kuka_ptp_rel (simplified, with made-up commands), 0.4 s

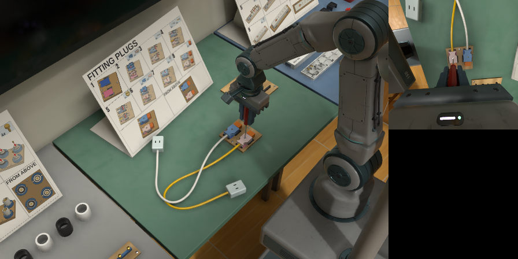R joints 4 5 2 133 0 42 -88, 395 -11 879, 0 0 -100, 100 -7 0, 20. Torso joints 412. Base. Camera -127 784 1932, 44 -48 -76, -75 -66 -2

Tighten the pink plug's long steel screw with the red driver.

PTP_REL {A1 0.00, A2 0.20, A3 0.02, A4 0.18, A5 0.04, A6 -0.35, A7 -0.40}
GRIP(14.8)
